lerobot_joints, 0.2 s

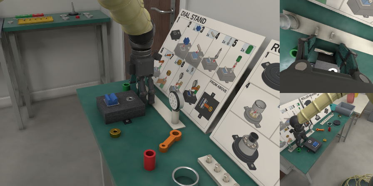R joints 123 14 41 89 -51 -57 53, 813 -24 21, 1 0 -100, -6 -100 0, 71. Torso joints 487. Camera 450 -730 460, 39 79 -48, 89 -45 -1
{"j1.pos": 122.9, "j2.pos": 13.6, "j3.pos": 41.4, "j4.pos": 88.8, "j5.pos": -51.0, "j6.pos": -57.2, "j7.pos": 52.6, "grip.pos": 64, "t1.pos": 486.6}

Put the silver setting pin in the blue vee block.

{"j1.pos": 122.8, "j2.pos": 13.6, "j3.pos": 41.4, "j4.pos": 88.8, "j5.pos": -51.0, "j6.pos": -57.2, "j7.pos": 52.5, "grip.pos": 48, "t1.pos": 486.7}
